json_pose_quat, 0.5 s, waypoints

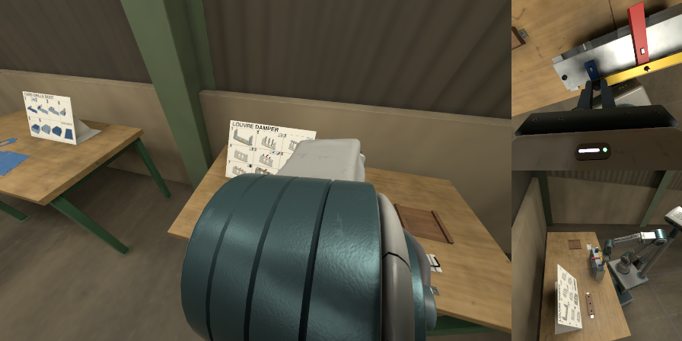R 313 -35 197, 1 0 -100, -47 -88 0, 13. Base. Camera 5 154 679, 72 3 -69, 4 -100 0
{"arm": {"position": [0.313, -0.035, 0.197], "rotation": [0.001, 0.971, -0.240, 0.005], "gripper": 0.013}, "base": [0.000, 0.000, 0.000]}

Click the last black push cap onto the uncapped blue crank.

{"arm": {"position": [0.313, -0.035, 0.200], "rotation": [0.001, 0.971, -0.240, 0.004], "gripper": 0.000}}
